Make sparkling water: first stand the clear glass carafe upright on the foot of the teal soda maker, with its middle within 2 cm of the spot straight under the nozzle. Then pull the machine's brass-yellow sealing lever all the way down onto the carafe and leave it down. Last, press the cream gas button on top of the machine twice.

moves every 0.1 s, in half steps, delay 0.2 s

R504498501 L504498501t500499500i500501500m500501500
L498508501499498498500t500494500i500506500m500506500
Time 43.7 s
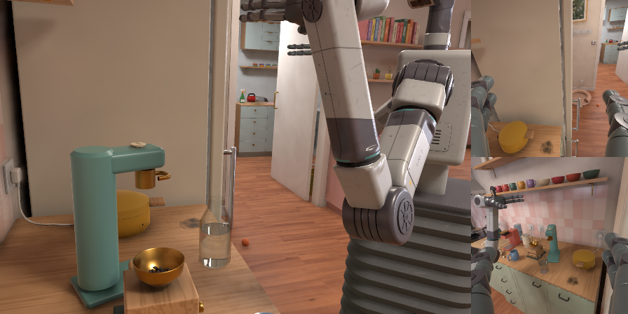C514 R562480579435507424425506565126t500425646i512574647m488574647e648554642 L519474457453507588588514545126t500575645i512426647m488426647e567561404

L492526503499496498500t500488500i500512500m500512500
L482552504497492497500t500493502i500502501m500502501
L474574505495490493500t500488503i500508502m500508502
L468588505495488491500t500500499i500503499m500503499
L466594505495486491500t500501498i500502499m500502499
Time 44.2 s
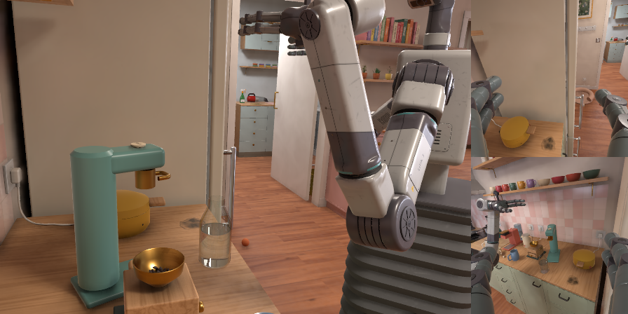C514 R562480579435507424425506565126t500425646i512574647m488574647e649554642 L516482458450509586586513549115t500566647i512433647m488433647e570565407

L466594505494486489500t500502498i500501499m500501499
L470596504494486489500t500499500i500501500m500501500
L473600501495484491500t500487502i500510501m500510501
L478600497495484491500t500499500i500501500m500501500
L482602496494484489500t500494500i500503500m500503500
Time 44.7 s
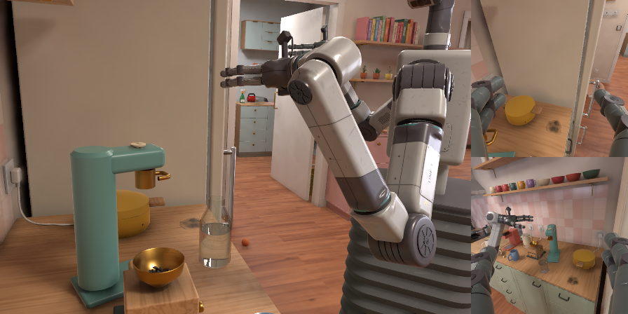C514 R562480579435507424425506565126t500425646i512574647m488574647e648554642 L506509459440518578580507559108t500563646i512438647m488438647e585579417

L487600494494486489500t500505498i500496499m500496499
R502498499 L492602490494486489500e573518540
L497604486494484489500e574514544
L503604484492484490500t500502500e576508543
L509600482494484489500e574504542
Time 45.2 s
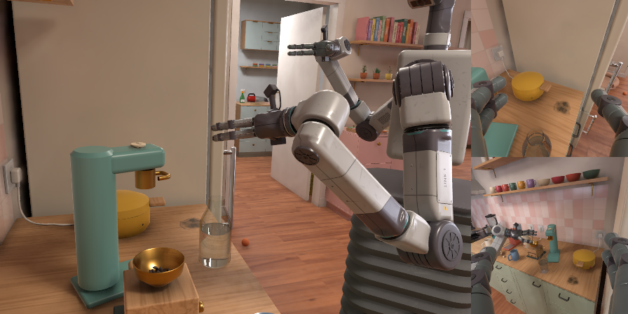C514 R562480579435507424425506565126t500425646i512574647m488574647e648554642 L501538457432527568572503570104t500561645i512440647m488440647e606586428

L514602480494484489500e574498544
L519600476494486489500e572494543
L522598473494486489500e567490542
L526598472495486491500e564488544
L527594474495486491500e557488542
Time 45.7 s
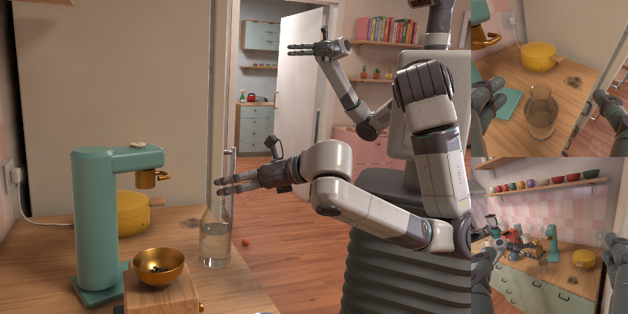C514 R562480579435507424425506565126t500425646i512574647m488574647e648554642 L504566451426537556561501579106t500563646i512439647m488439647e626586440

L527594474494486489500e558480516
L524580477495488491500e556472485
L519562481498490494500e546472474
L513536487499494496500e527482480
Le511492490
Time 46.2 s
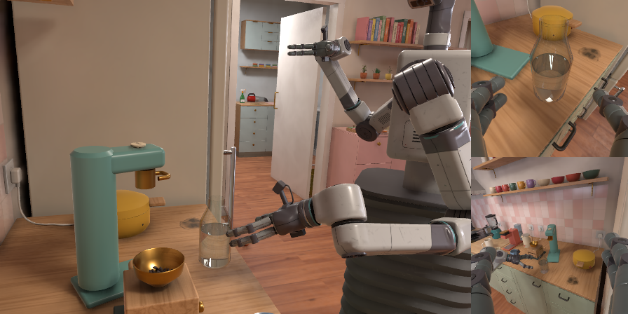C514 R562480579435507424425506565126t500425646i512574647m488574647e648554642 L510591444424546545551500586106t500563646i512439647m488439647e642581445

hold
hold
L500498500
hold
hold
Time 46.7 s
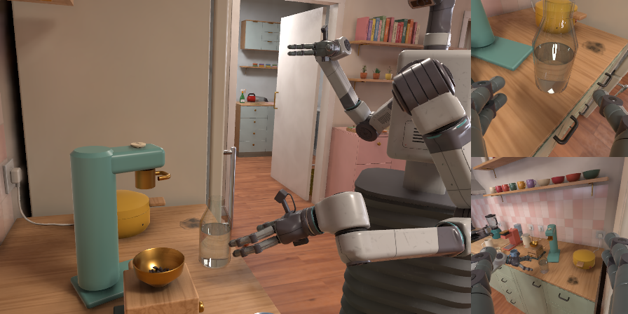C514 R562480579435507424425506565126t500425646i512574647m488574647e648554642 L511594443423547544549500587106t500563646i512439647m488439647e646579443

L501496497
hold
hold
L498498501t500498500i500501500m500501500
L486506509t500494500i500505500m500505500
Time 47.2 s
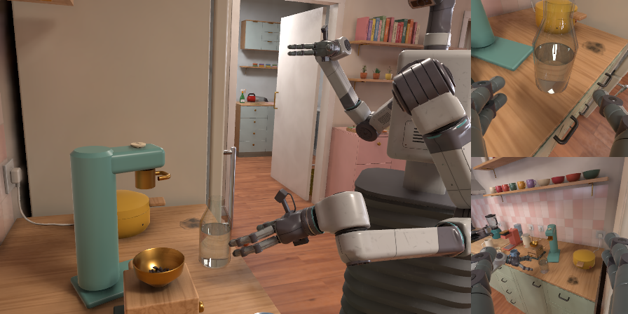C514 R562480579435507424425506565126t500425646i512574647m488574647e648554642 L511594443423547544550500587106t500563646i512439647m488439647e646579443

L471514521
L456522532i500505500m500505500
L443528539i500505500m500505500e453524512
L440528540t500499500i500505500m500505500e446526514
L445520538t500498500i500505500m500505500
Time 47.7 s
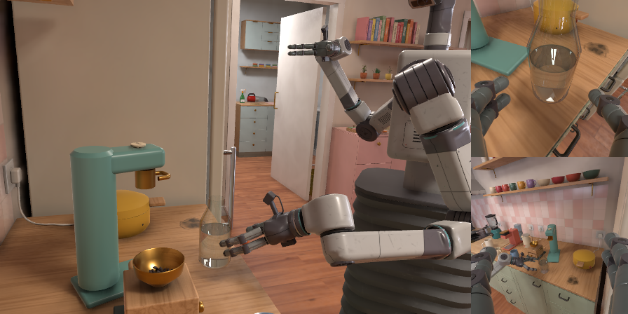C514 R562480579435507424425506566126t500425646i512574647m488574647e648554642 L504598449423547544550500587096t500557646i512444647m488444647e641582443

L455512530t500497500i500505500m500505500
L465506521t500496500i500505500m500505500
L482502508t500496500i500505500m500505500
Lt500496500i500505500m500505500
Lt500496500i500505500m500505500
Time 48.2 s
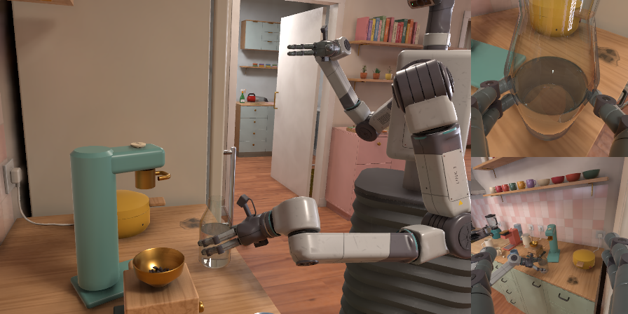C514 R562480579435507424425506565126t500425646i512574647m488574647e648554642 L491603457423547544550500587085t500553646i512451647m488451647e628587445

Lt500496500i500505500m500505500
Lt500496500i500505500m500505500
Lt500496500i500505500m500501500
Lt500496500i500500501
Lt500496500i500499500
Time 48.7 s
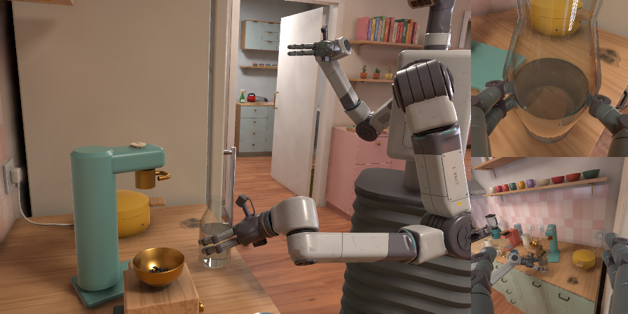C514 R562480579435507424425506566126t500425646i512574647m488574647e648554642 L491603457423547544549500587075t500548646i512457647m488456647e628587445

Lt500492500i500508500m500508500
Lt500482498i500517498m500516499
Lt500473495i500524496m500523497
hold
Lt500472495i500524496m500524496
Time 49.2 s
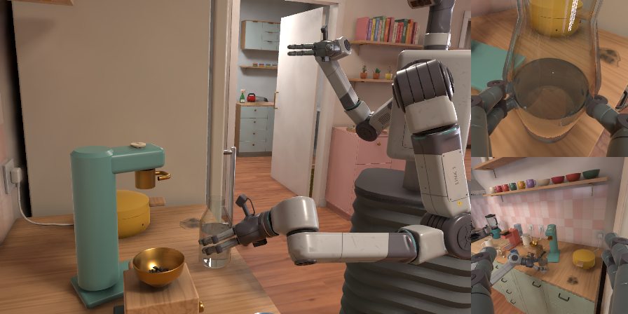C514 R562480579435507424425506565126t500425646i512574647m488574647e648554642 L491603457423547544550500587069t500545646i512459647m488458647e628587445

hold
hold
hold
L504498499
hold
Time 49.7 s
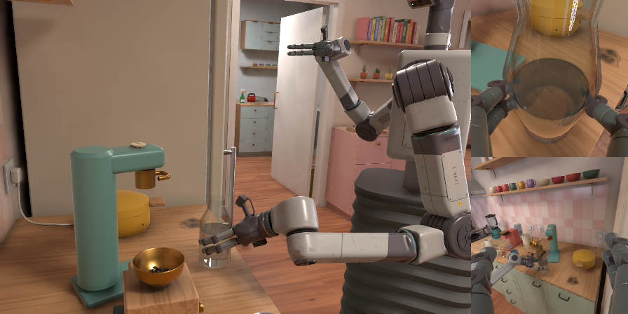C514 R562480579435507424425506565126t500425646i512574647m488574647e648554642 L491603457423547544550500587068t500544645i512459647m488458647e628587445

hold
Le506498492
Le509490465
Le509484442
Le508480432
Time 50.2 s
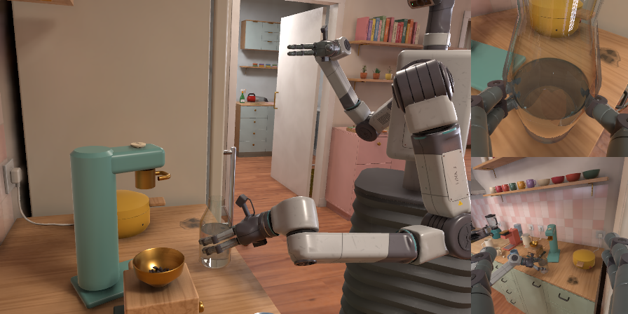C514 R562480579435507424425506565126t500425646i512574647m488574647e648554642 L491603457423547544549500587068t500544645i512459647m488458647e628587444

Le506478430
L504488499500498500500e502478434
L501470497500496500500e501484453
L496460495501488502500
L489466493501478502500
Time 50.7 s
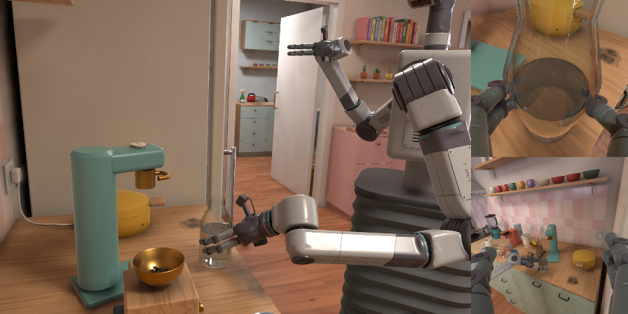C514 R562480579435507424425506565126t500425646i512574647m488574647e648554642 L491602457423548543549500587068t500544645i512459647m488458647e629582427

L485476488501468502500
L481480488501464502500
L481484488500464500500
L483486487500464500500e489522597
L485488488500468500500e487516591
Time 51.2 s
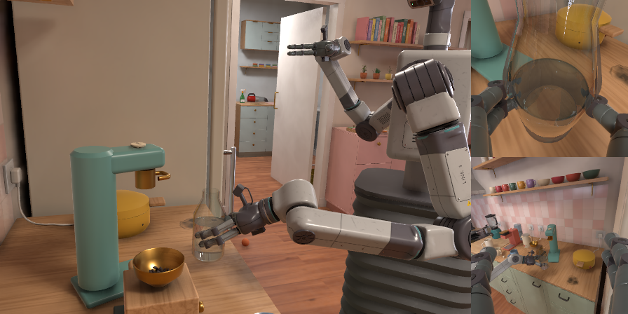C514 R562480579435507424425506566126t500425646i512574647m488574647e648554642 L486596454415547523526500597068t500544645i512459647m488458647e629584435

L491490493500478500500e487510568
L496490495500488500500
L501494497500494500500
L501494497
hold
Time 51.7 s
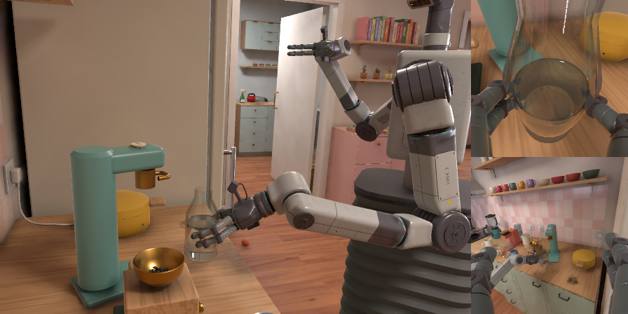C514 R562480579435507424425506565126t500425646i512574647m488574647e648554642 L483595451412547504505500600068t500544645i512459647m488458647e627588454

hold
hold
hold
L503494501
hold
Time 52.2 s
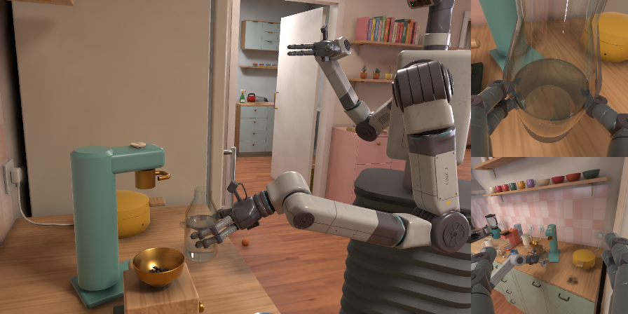C514 R562480579435507424425506566126t500425646i512574647m488574647e648554642 L483595451412547503504500600068t500544645i512459647m488458647e626588455

L502494499
hold
hold
L490496495
L473496490
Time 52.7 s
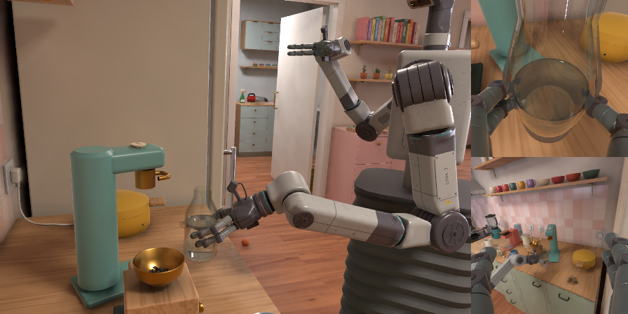C514 R562480579435507424425506565126t500425646i512574647m488574647e648554642 L482595451412547503504500600068t500544645i512459647m488458647e626588455

L454496484
L442496478
L435496476
L433496477500502500500e428504482
L433494477
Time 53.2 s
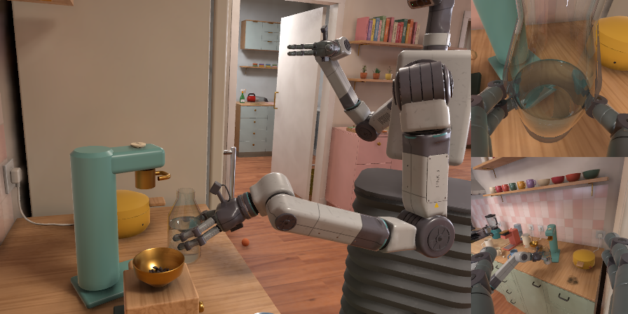C514 R562480579435507424425506566126t500425646i512574647m488574647e648554642 L471595448412547503504500600068t500544645i512459647m488458647e616590452

L437496477
L452504483
L464510487
L483510493
L497508497
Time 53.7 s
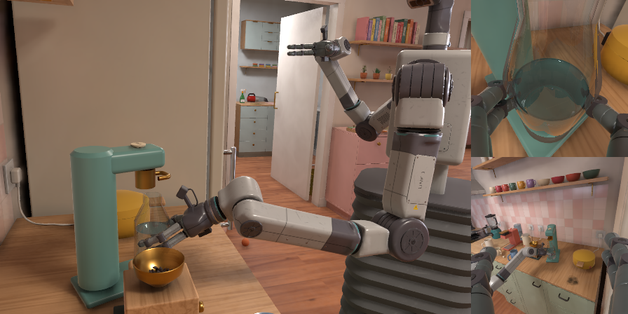C514 R562480579435507424425506566126t500425646i512574647m488574647e649554642 L454597442412547504505500600068t500544645i512459647m488458647e599590447

L504504501
hold
L503500501500500500500
hold
hold
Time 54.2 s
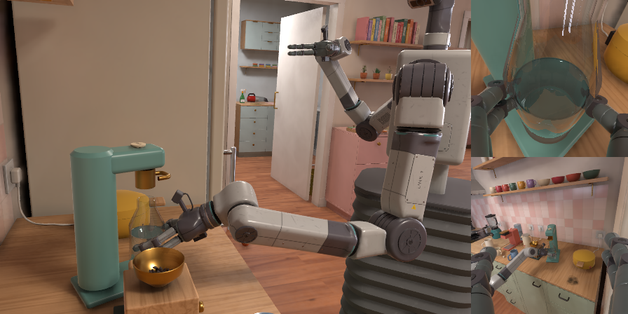C514 R562480579435507424425506566126t500425646i512574647m488574647e649554642 L452599441412547504505500600068t500544645i512459647m488458647e596590446

L501496502
L501494502
L498496501
L500498500
L502500499
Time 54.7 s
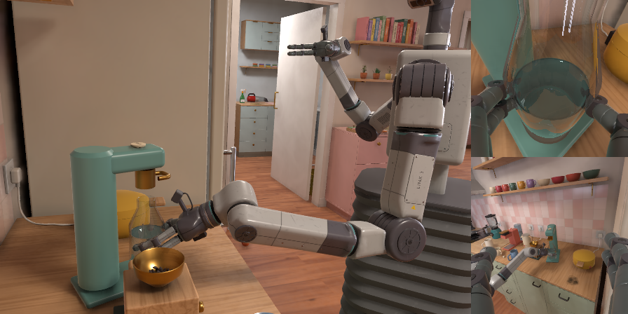C514 R562480579435507424425506565126t500425646i512574647m488574647e648554642 L452599442412547504505500600068t500544645i512459647m488458647e596590446

hold
hold
L502494499
hold
hold
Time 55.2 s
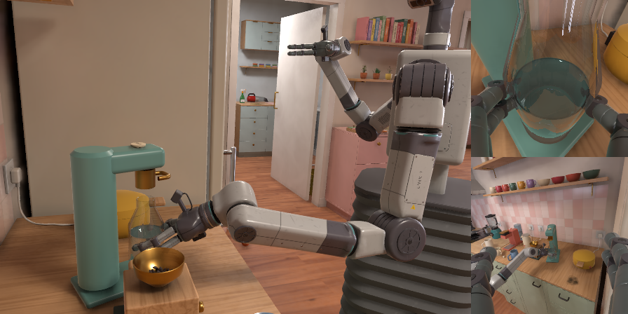C514 R562480579435507424425506565126t500425646i512574647m488574647e649554642 L452599442412547504505500600068t500544645i512459647m488458647e596590446

hold
hold
hold
hold
hold
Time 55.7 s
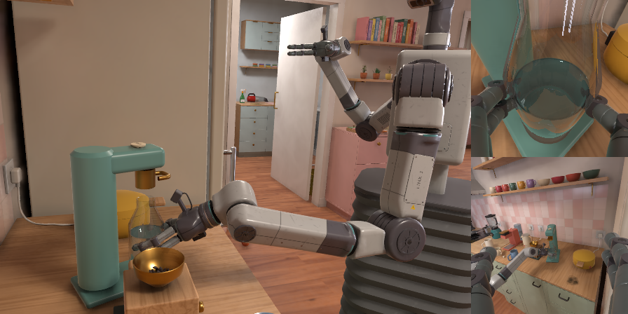C514 R562480579435507424425506565126t500425646i512574647m488574647e649554642 L452599442412547504505500600068t500544645i512459647m488458647e596590446

hold
hold
hold
hold
L502496499t500477497i500519497m500519498
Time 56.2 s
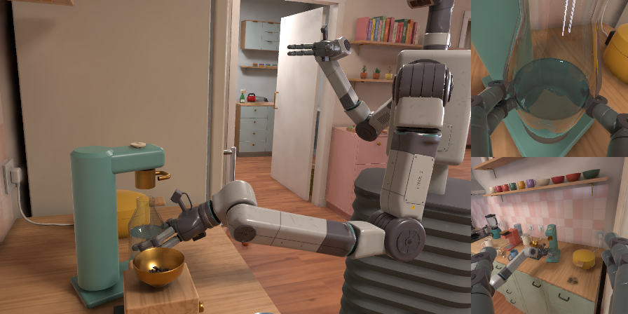C514 R562480579435507424425506565126t500425646i512574647m488574647e649554642 L452599442412547504505500600068t500544645i512459647m488458647e596590446

Lt500491499i500507499m500507499
Lt500501500i500499500m500499500
Lt500501500i500499500m500499500
Lt500501500i500498500m500498500
Lt500502500i500498500m500498500
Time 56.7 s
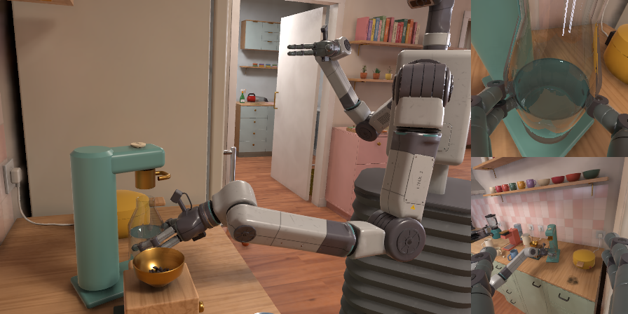C514 R562480579435507424425506565126t500425646i512574647m488574647e649554642 L452599442412547504505500600072t500546645i512458647m488457647e596590446

Lt500504500i500494500m500495500
Lt500511500i500489500m500490500
Lt500508500i500489500m500490500
Li500493500
hold
